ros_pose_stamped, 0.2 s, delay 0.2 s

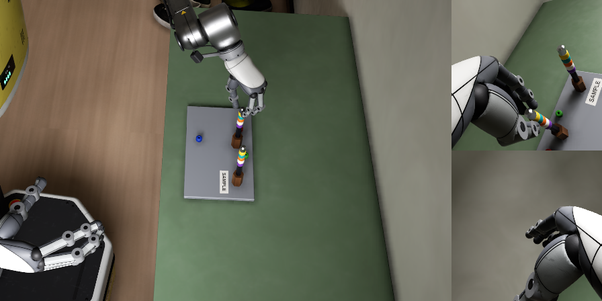R 361 -417 558, 54 84 7, 84 -54 -4, 104, tips 9 -10 133, 25 112 135, 7 113 135, -11 113 131. L 615 161 164, -2 0 -100, -86 51 1, 17, tips 16 -33 135, 26 -65 136, 6 -68 136, -11 -44 71. Base. Camera 586 -929 1444, 0 60 -80, 99 11 9
right_pose: {position: {x: 0.3614, y: -0.4175, z: 0.5583}, orientation: {x: -0.605, y: -0.313, z: -0.637, w: 0.362}}
right_gripper: {position: 0.1037}
right_thumb: {thumb_x: 0.0088, thumb_y: -0.0100, thumb_z: 0.1331}
right_index: {index_x: 0.0249, index_y: 0.1122, index_z: 0.1349}
right_middle: {middle_x: 0.0065, middle_y: 0.1127, middle_z: 0.1353}
right_ring: {ring_x: -0.0114, ring_y: 0.1131, ring_z: 0.1313}
left_pose: {position: {x: 0.6154, y: 0.1608, z: 0.1636}, orientation: {x: 0.496, y: -0.868, z: -0.004, w: 0.007}}
left_gripper: {position: 0.0175}
left_thumb: {thumb_x: 0.0156, thumb_y: -0.0328, thumb_z: 0.1346}
left_index: {index_x: 0.0262, index_y: -0.0653, index_z: 0.1359}
left_middle: {middle_x: 0.0064, middle_y: -0.0677, middle_z: 0.1358}
left_ring: {ring_x: -0.0108, ring_y: -0.0438, ring_z: 0.0709}
base: {forward: 0.0000, left: 0.0000, turn_left: 0.000}

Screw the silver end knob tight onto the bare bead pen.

right_pose: {position: {x: 0.3620, y: -0.4194, z: 0.5574}, orientation: {x: -0.604, y: -0.313, z: -0.637, w: 0.362}}
left_pose: {position: {x: 0.6164, y: 0.1582, z: 0.1643}, orientation: {x: 0.738, y: -0.674, z: 0.003, w: -0.002}}
left_gripper: {position: 0.0044}
left_thumb: {thumb_x: 0.0171, thumb_y: -0.0398, thumb_z: 0.1344}
left_index: {index_x: 0.0252, index_y: -0.0603, index_z: 0.1359}
left_middle: {middle_x: 0.0064, middle_y: -0.0601, middle_z: 0.1357}
left_ring: {ring_x: -0.0113, ring_y: -0.0436, ring_z: 0.0707}
base: {forward: 0.0001, left: -0.0002, turn_left: 0.000}
